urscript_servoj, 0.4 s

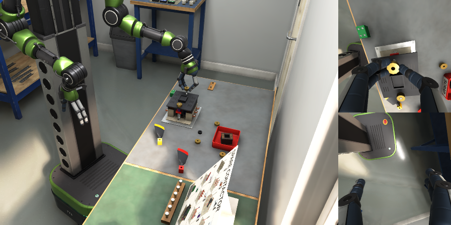R joints -7 -31 106 6 -112 11, 175 -201 888, 4 -1 -100, 100 -5 4, 126, tips 0 -75 146, 12 74 147, -12 74 147. L joints 18 -9 89 13 -44 158, 435 318 882, -5 0 -100, 100 4 -5, 17, tips 0 16 145, 12 -17 146, -12 -18 146. Torso joints 840. Base. Camera 1188 -874 1732, -48 66 -58, 80 60 2
servoj([-0.1221, -0.5477, 1.8477, 0.1034, -1.9467, 0.1840]) # right
rq_move(0) # right
set_thumb([0.000, -0.075, 0.146]) # right
set_index([0.012, 0.074, 0.147]) # right
set_middle([-0.012, 0.074, 0.147]) # right
servoj([0.3063, -0.1575, 1.5533, 0.2226, -0.7753, 2.7655]) # left
rq_move(222) # left
set_thumb([0.000, 0.016, 0.145]) # left
set_index([0.012, -0.017, 0.146]) # left
set_middle([-0.012, -0.018, 0.146]) # left
set_torso([0.840])
set_base([0.000, 0.000, 0.0000])

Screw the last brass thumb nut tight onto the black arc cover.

servoj([0.3103, -0.1542, 1.5368, 0.2302, -0.7635, 2.7548]) # left
rq_move(251) # left
set_thumb([0.000, 0.007, 0.142]) # left
set_index([0.012, -0.009, 0.144]) # left
set_middle([-0.012, -0.012, 0.144]) # left
set_base([0.000, 0.000, -0.0001])
